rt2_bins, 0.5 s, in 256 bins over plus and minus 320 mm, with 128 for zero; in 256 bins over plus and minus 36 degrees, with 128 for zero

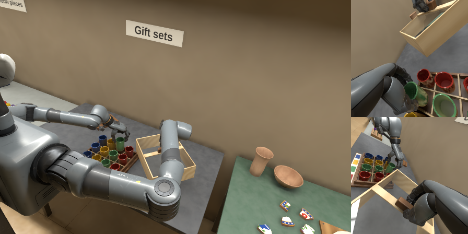R 522 -340 1049, 3 3 -100, 66 75 4, 10, tips 17 34 123, 25 60 125, 6 60 125, -14 43 56. L 557 -35 952, 1 2 -100, -72 70 0, 43, tips 16 -17 124, 26 -76 125, 6 -76 124, -14 -43 57. Base. Camera -206 -624 1737, 80 27 -53, 39 -91 12

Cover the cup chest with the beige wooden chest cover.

0 128 128 128 128 128 128 255 128 128 128 128 128 128 128 128 128 128 128 128 128 128 113 128 128 128 181 128 130 128 128 127 128 128 128 128 128 128 128 128 128 128
